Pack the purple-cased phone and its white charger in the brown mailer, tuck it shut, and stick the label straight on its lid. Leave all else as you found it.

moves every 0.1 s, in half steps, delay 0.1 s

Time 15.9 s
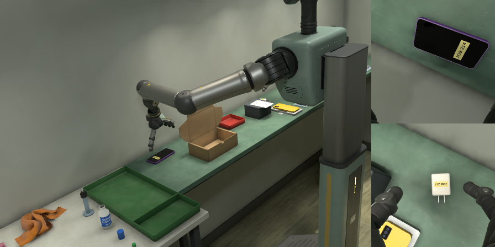C524 R601711840446582516527500596078t500451644i523602629m500546647r477602629e688648772 L445712690504598520446519418126t500592634i523409636m500409636r477409636e488636620

R498546510 L491556514466526507500e513470631
R493546507502502496500 L493568510476518506500e522498611
R490540504 L497562503489508505500
R492524500 L502542496
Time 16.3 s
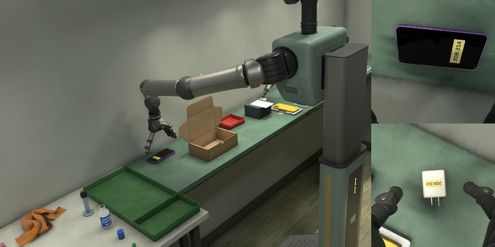C524 R600721843449584517529498596078t500451644i523602629m500546647r477602629e683651772 L443725693501600502435502424126t500592634i523409636m500409636r477409636e490633640

R497508494 L504518493500500500500
L504504496
hold
hold
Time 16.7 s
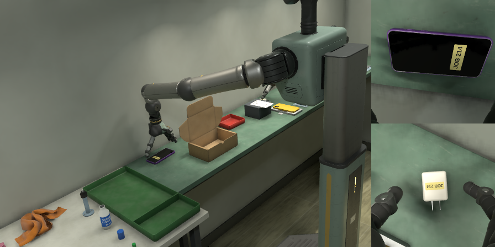C524 R599722842449584518529498596078t500451644i523602629m500546647r477602629e683652772 L443727692501600501435502424126t500592634i523409636m500409636r477409636e491635641

R500498500
hold
L503498494
L504496493
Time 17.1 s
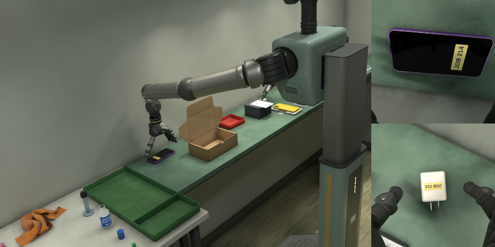C524 R599722843449584517529498596078t500451644i523602629m500546647r477602629e683652772 L443727692501600501435502424126t500592634i523409636m500409636r477409636e491635641

hold
hold
hold
R496512498t500503500m500496500 L502512496
R492526500501502501500t500506500m500493500 L499526490
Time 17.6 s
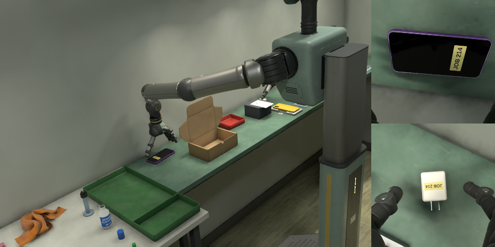C524 R599722843449584518529498596078t500451644i523602629m500546647r477602629e682652772 L444727692501600501435502424126t500592634i523409636m500409636r477409636e491635640

R492532500t500510500m500490500 L499530490
R496528501t500510500m500489500 L499526493
R499526499t500510500m500488500 L503524494
R500520497t500510500m500488500 L504520496
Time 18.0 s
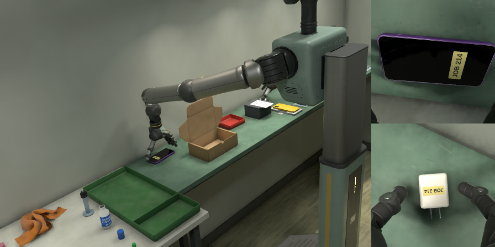C524 R598729843448584518530498595059t500460645i523602629m500536647r477602629e679655771 L443734691501600501435502424126t500592634i523409636m500409636r477409636e492638643

R503512497t500511500m500488500
Rt500511500m500489500 L503500497
Rt500511500m500495500
Rt500504501m500499500
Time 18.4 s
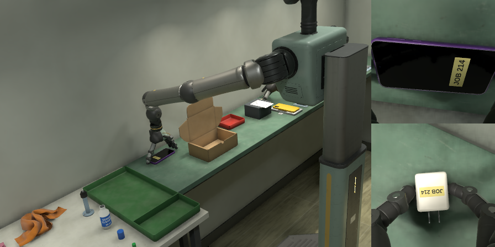C524 R598732843448584518530498595037t500470645i523602629m500525647r477602629e679656771 L443736691501600501435502424126t500592634i523409636m500409636r477409636e493639643

Rt500508498i500498502m500483494r500498502
Rt500517494i500494505m500467486r500494505
R502496496t500525489m500458477
Rt500526489i500494505m500461479r500494505
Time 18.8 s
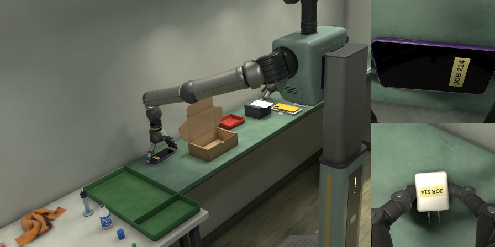C524 R598732843448584518530498595034t500471645i523599632m500523646r477599632e679656771 L443736691501600501435502424126t500592634i523409636m500409636r477409636e493639643

Rt500528489i500494505m500460479r500494505
Ri500493505r500493505
Ri500493505r500493505
hold
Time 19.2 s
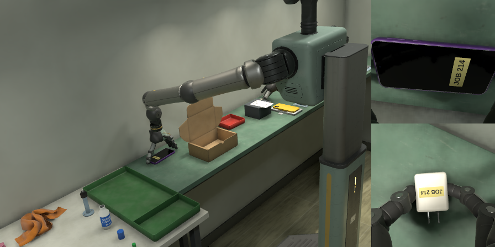C524 R598732843448584518530498595033t500472644i523594637m500523646r477594637e679656771 L443736691501600501435502424126t500592634i523409636m500409636r477409636e493639643

Ri500494503r500494503 Lt500497503i500504503m500504503r500504503
Lt500493505i500507505m500507505r500507505
Ri500495503r500495503 Lt500490507i500510507m500510507r500510507
Ri500494503r500494503 Lt500488508i500512508m500512508r500512508
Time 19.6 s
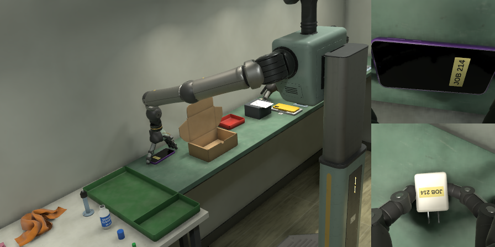C524 R598732843448584518530498595033t500472644i523585642m500523646r477585642e679656771 L443736691501600501435502424126t500589637i523413639m500413639r477413639e493639643

Lt500487507i500512507m500512507r500512507
L504498496t500500499i500506502m500506502r500506502
Ri500497501r500496502 Lt500492503i500502500m500502500r500502500
Lt500485506i500505501m500505501r500505501
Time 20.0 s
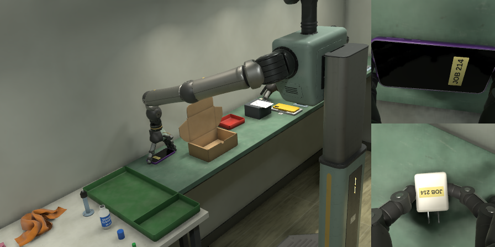C524 R598732843448584518530497595033t500472644i523580644m500523646r477582643e679656771 L443736691501600502435502424126t500586639i523421644m500421644r477421644e493639643

L503502497t500478510i500506503m500506503r500506503
Lt500480509i500508504m500508504r500508504
Lt500481508m500509504r500509504
Li500510504
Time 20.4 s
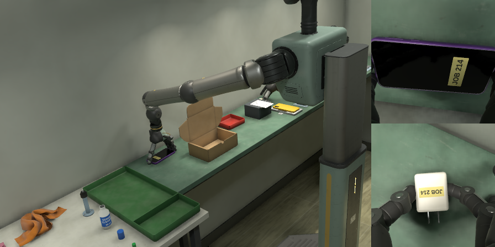C524 R598732843448584519530497595033t500472644i523578645m500523646r477581644e679656771 L443736690501600501435502424126t500583641i523419643m500419643r477419643e493639643

hold
L503504497
hold
L504502496
